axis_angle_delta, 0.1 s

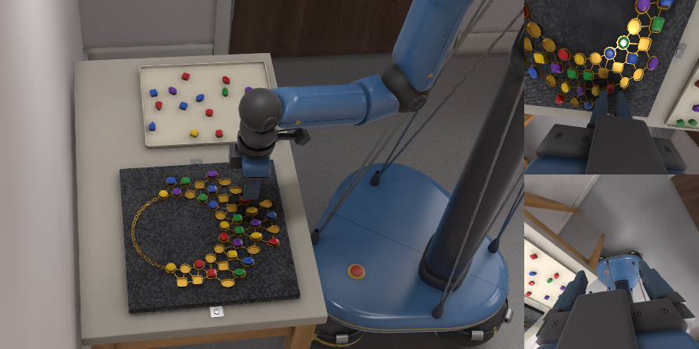R 532 11 141, 0 0 -100, 0 -100 0, 94. L 287 486 53, 0 0 -100, 52 -86 0, 17. Base. Camera -69 1438 1387, 21 -58 -79, -90 -44 9

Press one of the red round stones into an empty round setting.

right position: 0.0 0.0 0.0
left position: 3.2 -3.1 0.4; rotation: 0.00 0.00 -1.00 4.5; gripper: 2.1
